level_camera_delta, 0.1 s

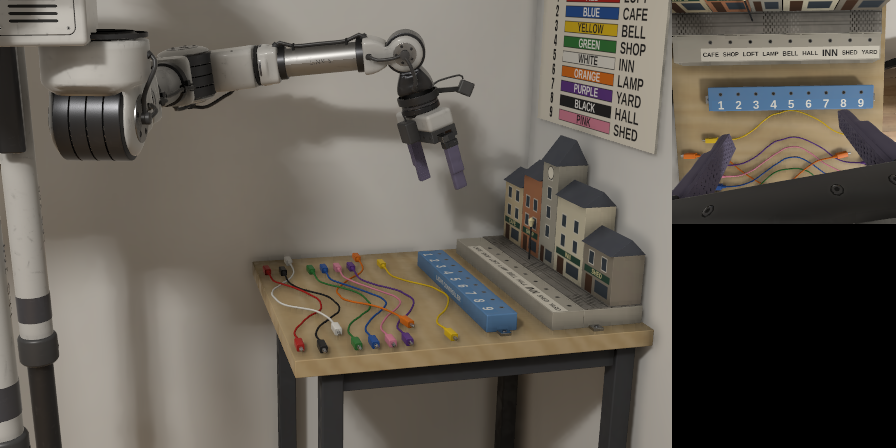R 180 307 1481, 30 95 5, 40 -7 -91, 110. Base. Camera 517, 0 25 97, 100 0 0

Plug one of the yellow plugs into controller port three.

R489512516506514511460
